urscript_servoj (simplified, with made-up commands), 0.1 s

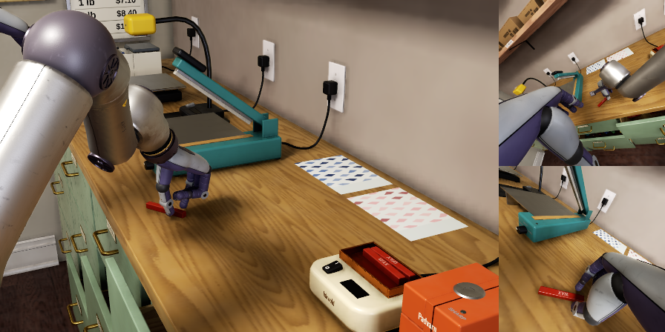R joints -5 35 105 -86 29 108, 643 -224 22, 7 17 -98, 87 -49 -2, 3, tips 17 33 137, 24 69 138, 5 37 98, -11 31 88. L joints -48 22 87 -31 54 33, 467 -35 275, -1 -1 -100, -91 41 1, 106, tips 17 12 136, 28 -115 137, 5 -116 138, -18 -116 134. Camera -282 -661 492, 89 29 -36, 30 -95 -1
right: servoj([-0.0953, 0.6141, 1.8369, -1.5052, 0.5036, 1.8786])
right: rq_move(247)
right: set_thumb([0.017, 0.033, 0.137])
right: set_index([0.024, 0.069, 0.138])
right: set_middle([0.005, 0.037, 0.098])
right: set_ring([-0.011, 0.031, 0.088])
left: servoj([-0.8333, 0.3798, 1.5158, -0.5478, 0.9406, 0.5704])
left: rq_move(0)
left: set_thumb([0.017, 0.012, 0.136])
left: set_index([0.028, -0.115, 0.137])
left: set_middle([0.005, -0.116, 0.138])
left: set_ring([-0.018, -0.116, 0.134])

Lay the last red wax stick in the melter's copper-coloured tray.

right: servoj([-0.0897, 0.6198, 1.8411, -1.5302, 0.5005, 1.9018])
right: rq_move(243)
right: set_thumb([0.017, 0.032, 0.137])
right: set_index([0.025, 0.070, 0.139])
right: set_middle([0.005, 0.037, 0.099])
right: set_ring([-0.011, 0.031, 0.089])
